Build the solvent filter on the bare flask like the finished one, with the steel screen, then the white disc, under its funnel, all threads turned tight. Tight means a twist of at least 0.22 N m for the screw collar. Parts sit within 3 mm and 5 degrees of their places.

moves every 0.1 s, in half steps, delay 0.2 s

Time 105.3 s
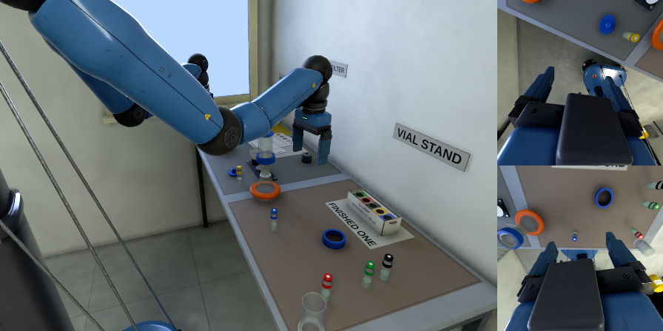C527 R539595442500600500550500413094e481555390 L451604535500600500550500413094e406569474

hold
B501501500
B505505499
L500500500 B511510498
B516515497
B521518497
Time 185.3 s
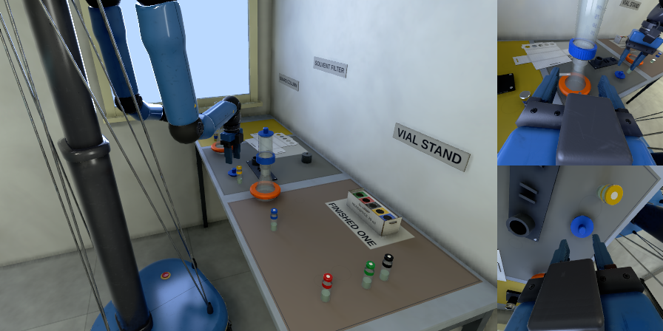C527 R479643532499600500446500416047e451577458 L444623596595518476475500403076e381578539

hold
hold
hold
hold
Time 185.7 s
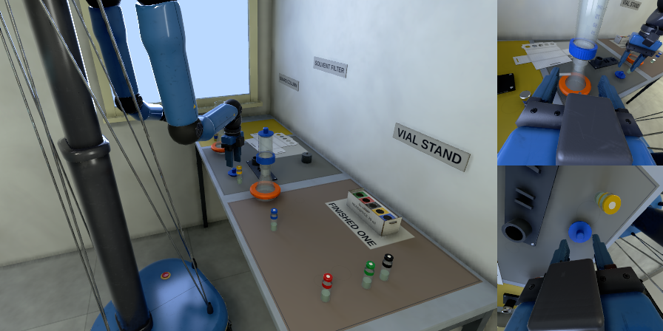C527 R480644531499600500446500416047e450578457 L444623596595518476475500403076e381578539

R500524500
R500548500
R501546498
R500530500501498498500
R498514499
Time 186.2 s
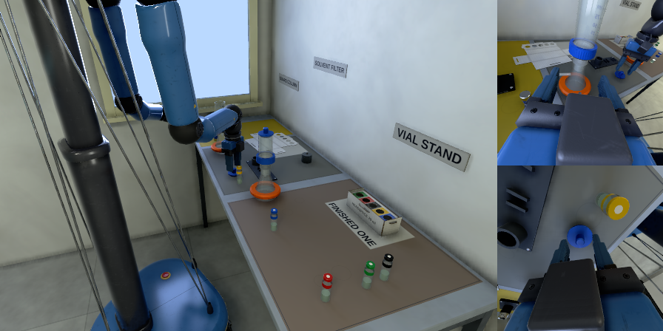C527 R480651531499600500446499416047e451577458 L444623596595518476475500403076e381578539

hold
hold
R500498500500500500466
hold
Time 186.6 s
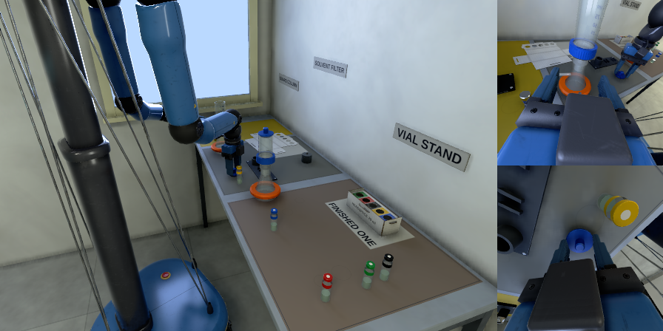C527 R480654531500600500447500415047e451577458 L444623596595518476475500403076e381578539

hold
hold
R500500500
hold
hold
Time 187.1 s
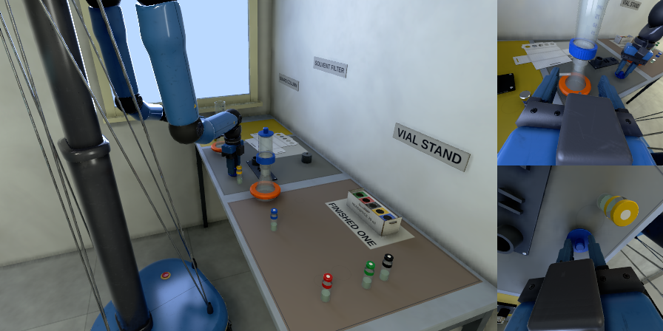C527 R480654531500600500447500415024e451577458 L444623596595518476475500403076e381578539

hold
R500500500500500500494
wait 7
R500500503
hold
hold
hold
R499472504
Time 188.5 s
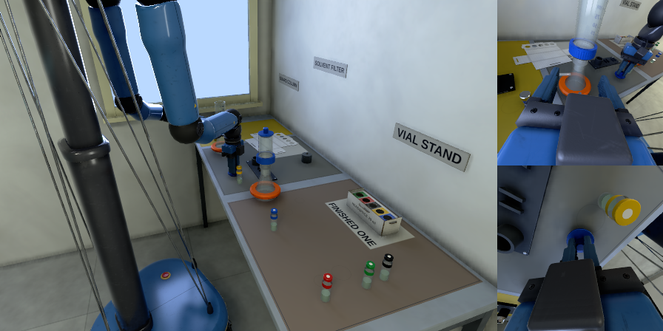C527 R480654531500600500447500415017e451577458 L444623596595518476475500403076e381578539

R501440514500498500500
R503420534500494500500
R505412553499490502500
R508412566499488502500
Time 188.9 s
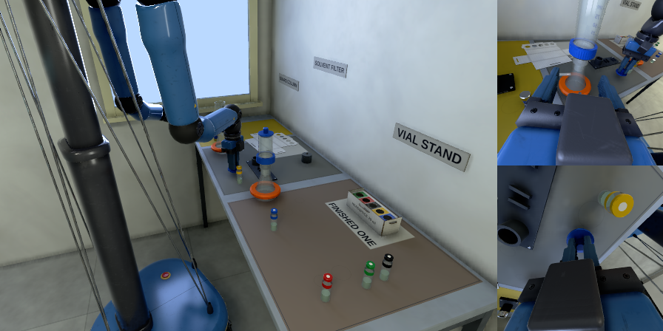C527 R480647532500600500448500415017e451577458 L444623596595518476475500403076e381578539

R511414571500488500500
R512416574500488500500
R510416573500488500500
R510416573500488500500
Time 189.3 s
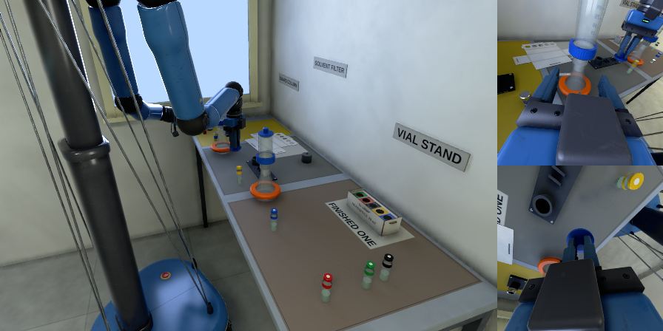C527 R482628546500600500455500411017e455574471 L444623596595518476475500403076e381578539

R509416572500488500500
R504416573500488500500
R500418575500488500500
R492418576500490500500
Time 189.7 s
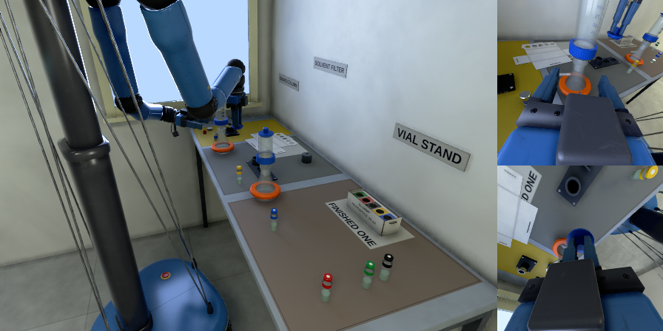C527 R484610562500600500463500407017e460567488 L444623596595518476475500403076e381578539

R481422577500490500500
R458438574500490500500
R437458567501492498500
R425484550503494500500
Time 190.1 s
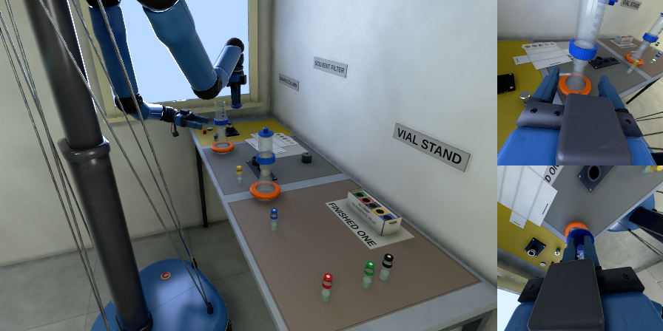C527 R482592579500600500471500404017e462555505 L444623596595518476475500403076e381578539

R427506533502494501500
R448512517
R474508507
R492504501
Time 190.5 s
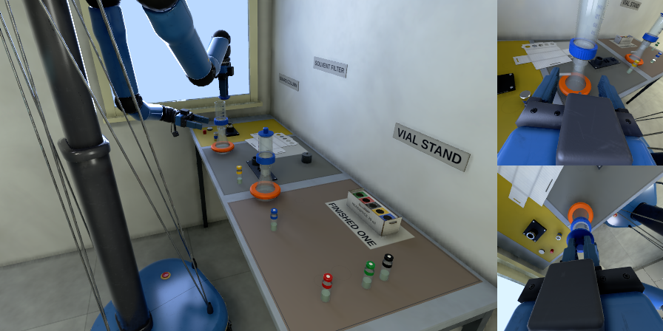C527 R467588590500600500477500403017e456547513 L444623596595518476475500403076e381578539

R498502499
hold
hold
hold
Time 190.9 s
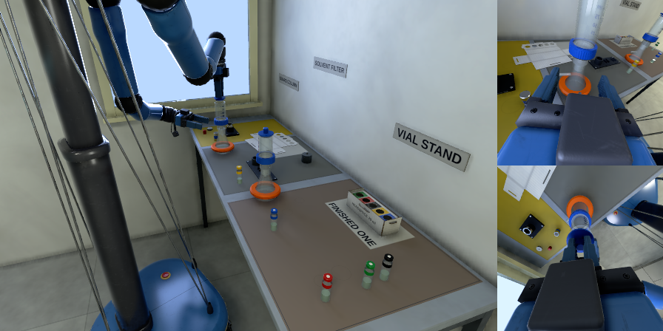C527 R464589591500600500477500403017e454547514 L444623596595518476475500403076e381578539

hold
R501510498
R501520498
R501522498
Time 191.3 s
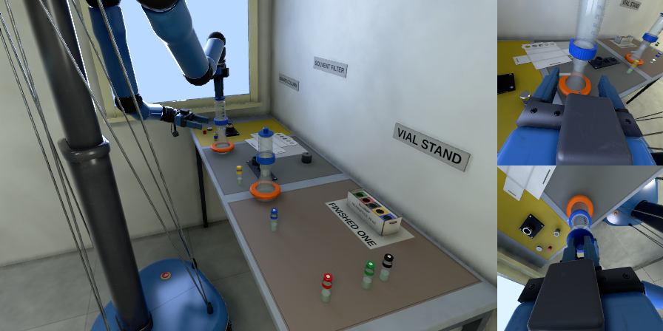C527 R464589591500600500477500403017e454547514 L444623596595518476475500403076e381578539

R500518500
hold
hold
R498502499500500500519
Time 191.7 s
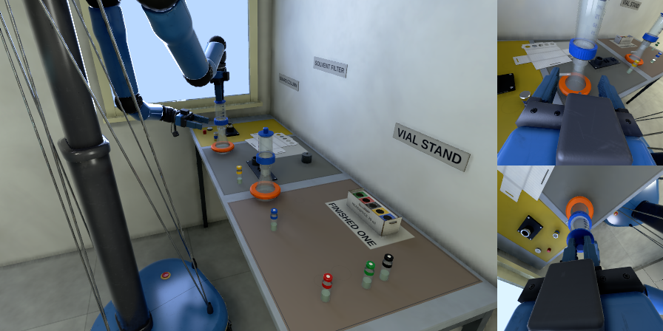C527 R464593591500600500477500403017e454548513 L444623596595518476475500403076e381578539

hold
hold
R500502500
hold
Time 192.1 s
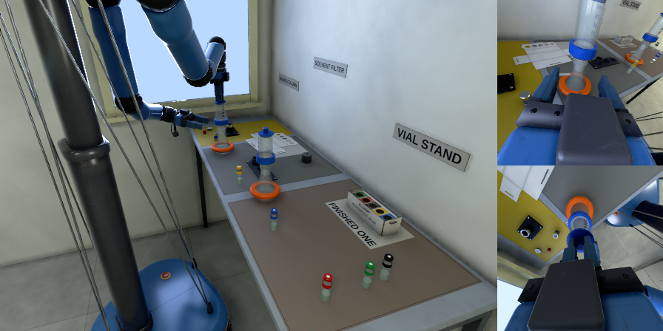C527 R464594591500600500477500403022e454548513 L444623596595518476475500403076e381578539

hold
R500494500
R500478500
R506462499
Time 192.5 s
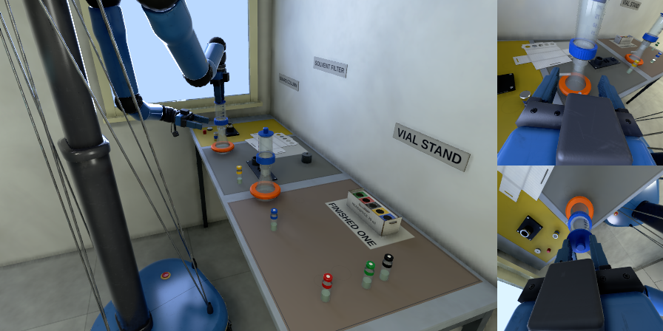C527 R464594591500600500477500403036e454548513 L444623596595518476475500403076e381578539

R530454501
R557454503
R577460504
R587468504
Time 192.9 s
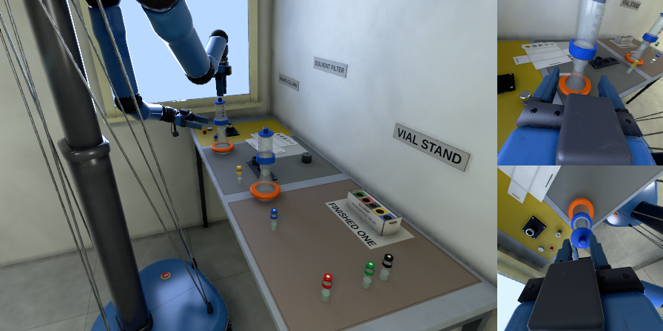C527 R468586592500600500477500403036e456546514 L444623596595518476475500403076e381578539

R577478504
R558486501
R536490501
R514494501
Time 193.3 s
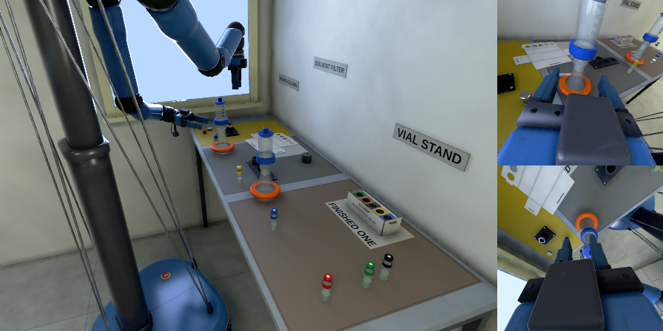C527 R485580592499600500477500403036e464540517 L444623596595518476475500403076e381578539

R504498501
hold
hold
hold
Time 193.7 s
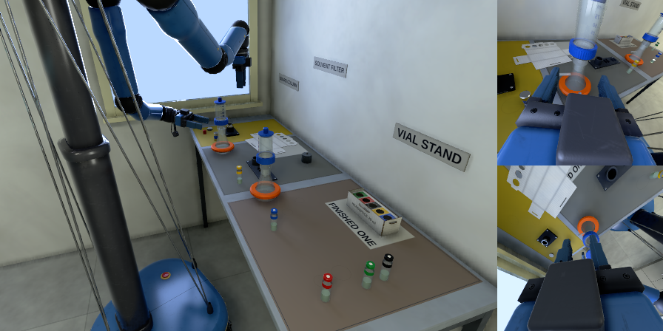C527 R489579593500600500477500403036e467538518 L444623596595518476475500403076e381578539

hold
hold
R498498499
hold
hold
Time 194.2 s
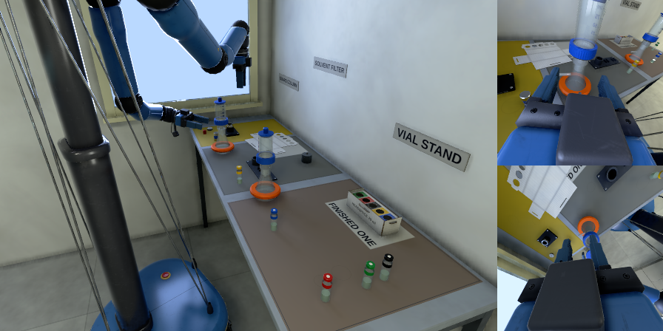C527 R489579593500600500477500403036e467538518 L444623596595518476475500403076e381578539

hold
hold
hold
hold
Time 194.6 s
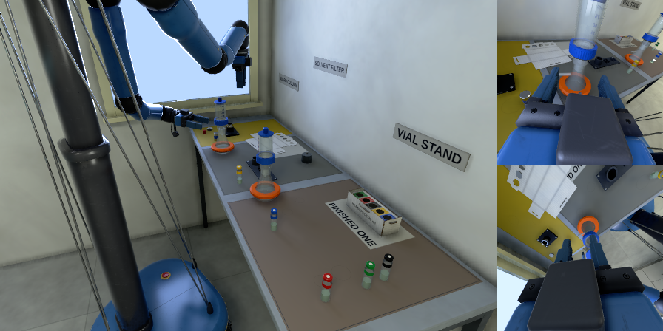C527 R489578593500600500477500403036e467538518 L444623596595518476475500403076e381578539

hold
hold
hold
hold
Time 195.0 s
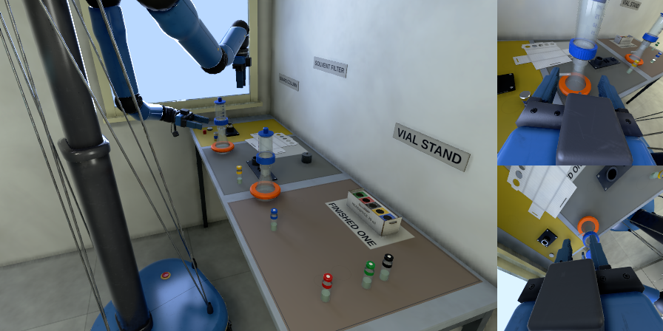C527 R489578593500600500477500403036e467538518 L444623596595518476475500403076e381578539

done
